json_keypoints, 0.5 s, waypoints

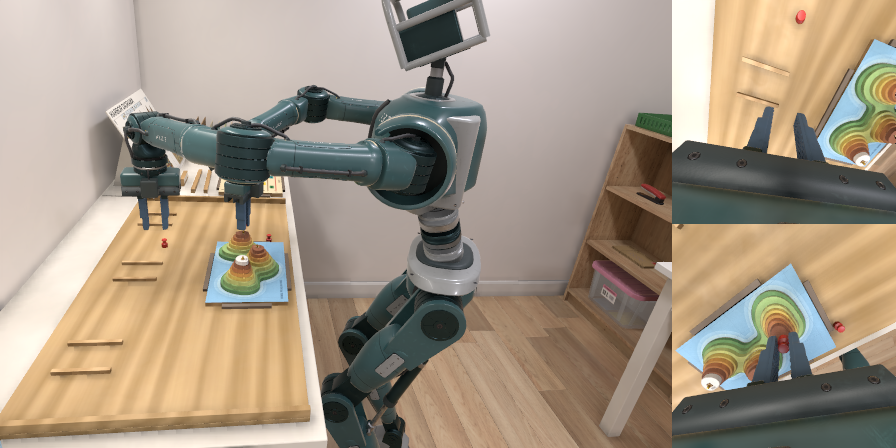R 421 140 101, 0 -1 -100, 3 -100 1, 14. L 563 280 133, 0 0 -100, -89 -46 0, 28. Base. Camera 10 1054 574, 18 -89 -42, -97 -24 9
{"right": {"points": [421.2, 140.8, 220.8, 420.8, 157.0, 100.7, 421.8, 122.9, 100.9]}, "left": {"points": [562.7, 280.4, 252.8, 541.5, 269.0, 132.8, 583.9, 290.7, 132.7]}, "base": [0.0, 0.0, 0.000]}

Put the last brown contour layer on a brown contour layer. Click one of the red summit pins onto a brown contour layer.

{"right": {"points": [419.1, 143.7, 215.4, 419.0, 153.3, 95.4, 419.6, 133.0, 95.5]}, "left": {"points": [563.1, 279.5, 252.8, 541.5, 269.1, 132.8, 584.1, 290.5, 132.7]}}
